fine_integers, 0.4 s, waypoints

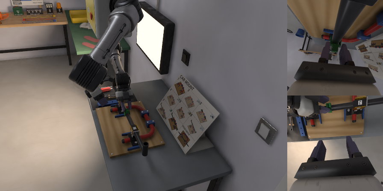R -96 -227 266, 44 3 -90, 7 -100 0, 59. L 52 -185 140, 0 -57 -82, 100 0 0, 29. Base. Camera -266 -1189 993, 31 75 -58, 94 -35 6
-9581,-22655,26585,-30410,-1023,-7030,5949,5194,-18546,13971,18781,18685,-5898,2908,0,0,0

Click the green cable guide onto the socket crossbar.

-9600,-22652,26582,-30410,-1023,-7030,5949,5184,-18405,15604,18803,18701,-5865,2914,1,-11,0
